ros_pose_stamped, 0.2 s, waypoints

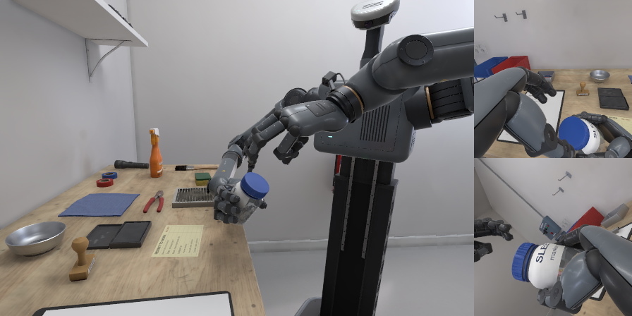R 576 -78 141, 33 94 7, 92 -34 20, 47, tips 17 17 123, 27 84 125, 6 78 124, -15 78 121. L 574 -34 248, 3 -54 -84, -95 24 -19, 78, tips 17 1 124, 28 -94 124, 6 -94 124, -13 -40 66. Camera 958 198 339, -76 -62 -21, -63 77 2
right_pose: {position: {x: 0.5759, y: -0.0782, z: 0.1406}, orientation: {x: -0.513, y: -0.447, z: -0.638, w: 0.359}}
right_gripper: {position: 0.0472}
right_thumb: {thumb_x: 0.0167, thumb_y: 0.0172, thumb_z: 0.1228}
right_index: {index_x: 0.0270, index_y: 0.0843, index_z: 0.1246}
right_middle: {middle_x: 0.0056, middle_y: 0.0777, middle_z: 0.1241}
right_ring: {ring_x: -0.0153, ring_y: 0.0777, ring_z: 0.1208}
left_pose: {position: {x: 0.5744, y: -0.0337, z: 0.2475}, orientation: {x: 0.567, y: -0.773, z: 0.239, w: 0.154}}
left_gripper: {position: 0.0783}
left_thumb: {thumb_x: 0.0169, thumb_y: 0.0008, thumb_z: 0.1236}
left_index: {index_x: 0.0279, index_y: -0.0940, index_z: 0.1242}
left_middle: {middle_x: 0.0056, middle_y: -0.0940, middle_z: 0.1244}
left_ring: {ring_x: -0.0131, ring_y: -0.0402, ring_z: 0.0664}

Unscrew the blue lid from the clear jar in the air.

right_pose: {position: {x: 0.5761, y: -0.0781, z: 0.1406}, orientation: {x: -0.513, y: -0.447, z: -0.638, w: 0.359}}
right_gripper: {position: 0.0327}
right_thumb: {thumb_x: 0.0225, thumb_y: 0.0521, thumb_z: 0.1129}
right_index: {index_x: 0.0243, index_y: 0.0549, index_z: 0.1189}
right_middle: {middle_x: 0.0056, middle_y: 0.0727, middle_z: 0.1231}
right_ring: {ring_x: -0.0153, ring_y: 0.0721, ring_z: 0.1198}
left_pose: {position: {x: 0.5735, y: -0.0423, z: 0.2259}, orientation: {x: 0.566, y: -0.773, z: 0.238, w: 0.161}}
left_thumb: {thumb_x: 0.0167, thumb_y: 0.0007, thumb_z: 0.1236}
left_index: {index_x: 0.0283, index_y: -0.0941, index_z: 0.1242}
left_middle: {middle_x: 0.0056, middle_y: -0.0941, middle_z: 0.1242}
left_ring: {ring_x: -0.0135, ring_y: -0.0403, ring_z: 0.0667}
